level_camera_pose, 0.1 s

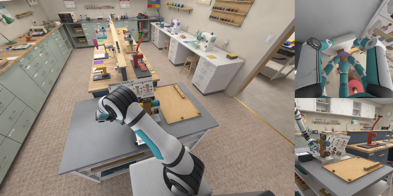R -147 750 516, 65 63 42, 43 -76 48, 47, tips 0 -53 147, 50 -17 147, 11 17 150, 13 -17 94, -19 -5 149. Base. Camera 843, 0 71 70, 100 0 0
R463688379565563542543424548047t500500500i500500500m500500500r500500500l500500500 B500500500

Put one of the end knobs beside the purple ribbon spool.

R466688380565564542544424548045m498497498l503501499
